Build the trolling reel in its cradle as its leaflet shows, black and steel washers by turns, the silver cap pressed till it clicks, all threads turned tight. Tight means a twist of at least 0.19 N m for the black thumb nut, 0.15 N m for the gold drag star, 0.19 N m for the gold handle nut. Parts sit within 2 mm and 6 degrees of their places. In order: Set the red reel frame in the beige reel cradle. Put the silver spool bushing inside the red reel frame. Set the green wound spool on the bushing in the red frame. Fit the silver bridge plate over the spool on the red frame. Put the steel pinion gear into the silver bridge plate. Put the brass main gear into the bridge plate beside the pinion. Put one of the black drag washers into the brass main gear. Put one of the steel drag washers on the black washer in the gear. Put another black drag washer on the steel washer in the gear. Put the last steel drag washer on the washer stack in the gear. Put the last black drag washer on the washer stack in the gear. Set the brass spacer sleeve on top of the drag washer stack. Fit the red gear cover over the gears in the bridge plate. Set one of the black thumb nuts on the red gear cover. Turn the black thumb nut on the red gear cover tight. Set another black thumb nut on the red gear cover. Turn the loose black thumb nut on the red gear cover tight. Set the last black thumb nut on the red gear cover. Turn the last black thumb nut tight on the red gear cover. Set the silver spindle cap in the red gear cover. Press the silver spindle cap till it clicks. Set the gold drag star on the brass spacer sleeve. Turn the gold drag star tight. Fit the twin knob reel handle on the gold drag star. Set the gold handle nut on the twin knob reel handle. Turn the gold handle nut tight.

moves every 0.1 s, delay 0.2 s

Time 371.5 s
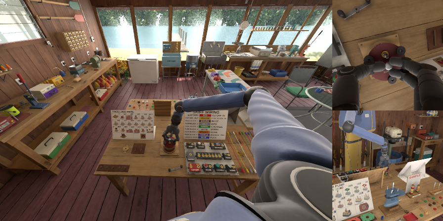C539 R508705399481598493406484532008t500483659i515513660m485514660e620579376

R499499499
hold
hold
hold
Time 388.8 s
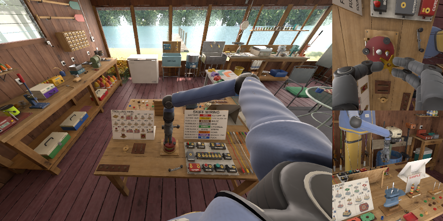C539 R505689391500600500500500400019t500479659i515521660m485521660e605565384

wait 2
R500499499
R502500499
R503501499
R503502500
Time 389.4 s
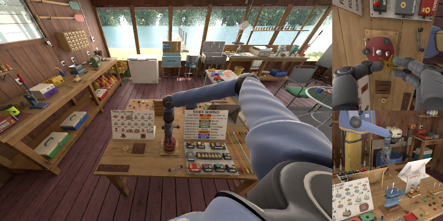C539 R505689391500600500499500400019t500479659i515521660m485521660e605565384

R503502500
R504502500
R504502499
R504502499
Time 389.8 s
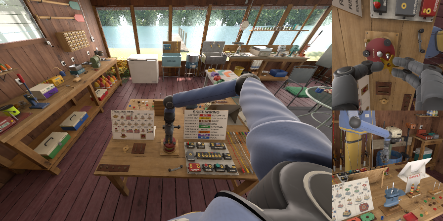C539 R506690392500600500499500400019t500479659i515521660m485521660e606566384

R502502499
R501503499
R499504499
R499504498
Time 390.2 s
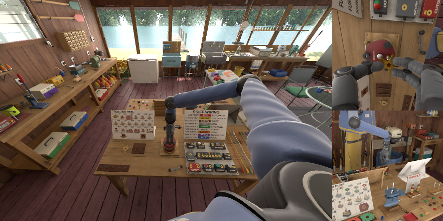C539 R508692392500600500499500400019t500479659i515521660m485521660e607567383

R499504498
R500504499
R500504499
R499504499
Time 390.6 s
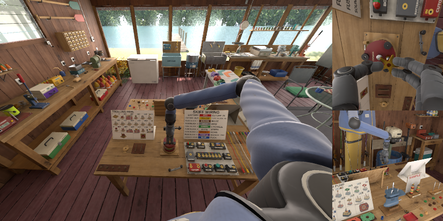C539 R508694392500600499499499400019t500479659i515521660m485521660e607568383

R499504499
R500504499
R500504498
R500504498
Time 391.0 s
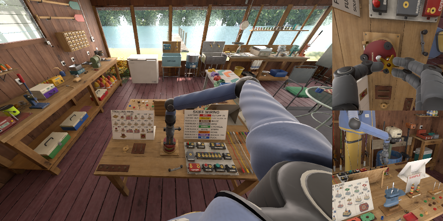C539 R508697392500600500499500400019t500479659i515521660m485521660e607569383

R500503498
R500503498
R499504498
R499504499
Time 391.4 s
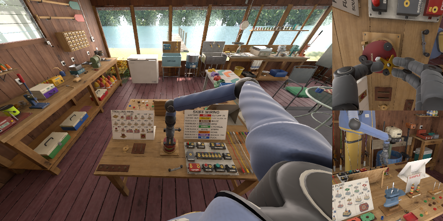C539 R508699392500600500499500400019t500479659i515521660m485521660e607571383

R499504499
R499504499
R499503498
R500498498
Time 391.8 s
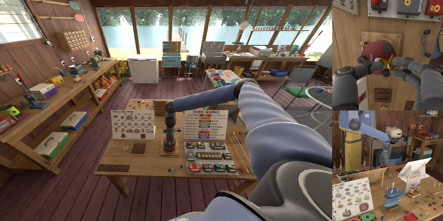C539 R508701392500600499499499400019t500479659i515521660m485521660e606572383

hold
hold
R499498499
hold
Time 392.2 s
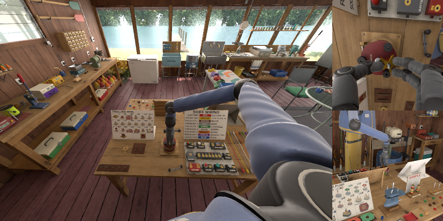C539 R508701392500600500499500400019t500479658i515521660m485521660e606572383

hold
Rt500511493i500492496m500491496
Rt500503498i500498499m500498499
Rt500499500i500501500m500501500
Rt500497500i500503500m500503500
Rt500496500i500504500m500504500
Rt500492500i500507500m500507500
R500499498t500486502i500514504m500514504
Rt500485509i500521516m500520516
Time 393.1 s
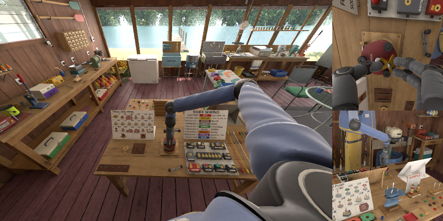C539 R508701392500600500499500400024t500476658i515523660m485523660e606572383

Rt500479518
Rm500509509
Ri500506504m500507504
hold
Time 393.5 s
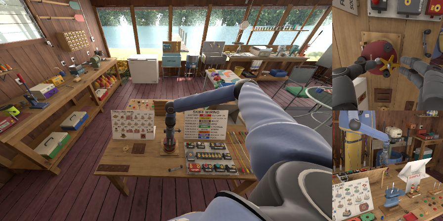C539 R508701392500600500499500400064t500458669i515544674m485544674e606572383

Rt500500499
Rt500499499
Rt500499500
R499497498
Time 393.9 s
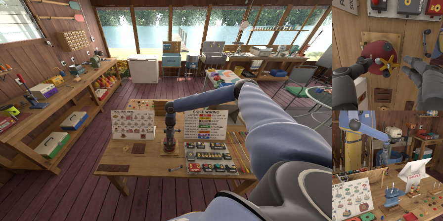C539 R508701392500600500499500400079t500449677i515550678m485550678e606572383

R499496498
R500496498
R500496498
R500496498
R500495498
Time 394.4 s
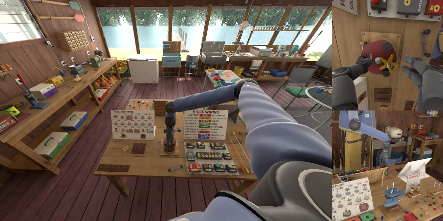C539 R508701392500600500499500400080t500448677i515550678m485550678e606572383

R500496498
R500496497
R500496496
R500495496
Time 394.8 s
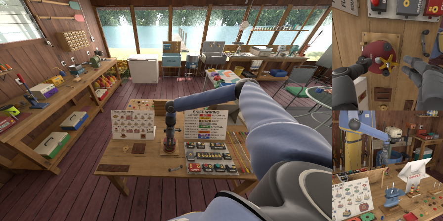C539 R508699392500600500499500400080t500448677i515550678m485550678e607571383

R500495495
R500496495
R499497495
R499497495
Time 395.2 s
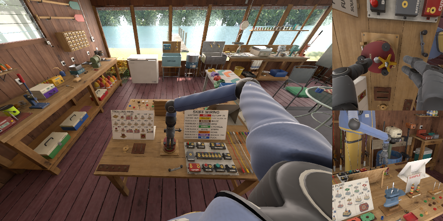C539 R509698391500600500499500400080t500448677i515550678m485550678e608571383

R499497495
R499498495
R499499495
R499499496
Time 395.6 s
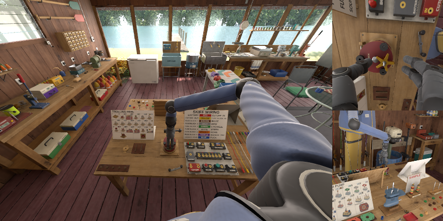C539 R509697389500600500499500400080t500448677i515550678m485550678e608571383

R499499496
R499498495
R500498493
R501498493
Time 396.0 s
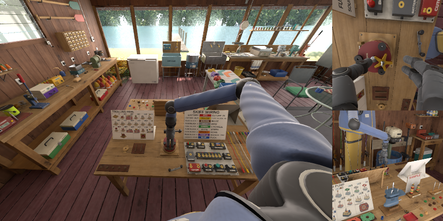C539 R509697388500600500499500400080t500448677i515550678m485550678e608571383

R504500495
R508500495500499500500
R514500492500498500500
R518499487500498500500
